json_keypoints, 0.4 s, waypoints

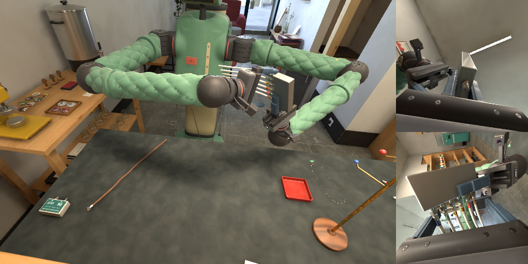R 657 286 1125, -58 80 -18, 13 -13 -98, 104. L 683 323 1119, 19 -33 92, -59 72 38, 22. Camera 1231 133 1407, -75 -8 -65, -14 99 3
{"right": {"points": [726.6, 190.4, 1146.2, 649.4, 293.8, 1186.2, 665.0, 278.3, 1064.2]}, "left": {"points": [660.2, 362.5, 1007.6, 670.7, 338.0, 1126.5, 695.4, 307.9, 1110.7]}}

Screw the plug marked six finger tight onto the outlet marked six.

{"right": {"points": [736.3, 167.7, 1175.0, 665.4, 275.7, 1213.8, 681.4, 259.5, 1092.8]}, "left": {"points": [661.0, 361.8, 1008.8, 677.1, 331.0, 1124.1, 689.0, 316.4, 1116.8]}}
